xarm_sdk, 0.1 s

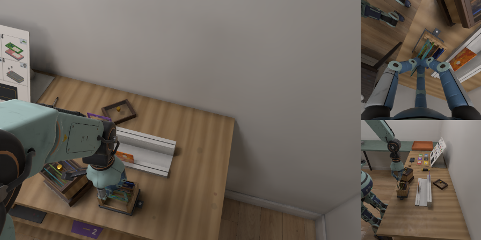R 356 7 952, -2 -5 -100, 100 7 -3, 0, tips 0 -9 146, 5 3 145, -5 3 146. Base. Camera 97 -197 1701, 59 9 -80, 28 -95 10
arm.set_servo_cartesian([356.5, 6.7, 951.8, -178.4, 2.7, 93.9])
arm.set_gripper_position(0)
arm.move_thumb(0.0, -9.0, 145.8)
arm.move_index(4.8, 2.8, 145.3)
arm.move_middle(-5.1, 2.8, 145.7)
base.move(0.0, 0.0, 0.0)

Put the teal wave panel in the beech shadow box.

arm.set_servo_cartesian([357.2, 4.7, 948.8, -178.8, 0.9, 93.9])
arm.set_gripper_position(171)
arm.move_thumb(0.0, 14.3, 130.6)
arm.move_index(-23.6, -14.2, 120.1)
arm.move_middle(22.6, -12.6, 120.3)
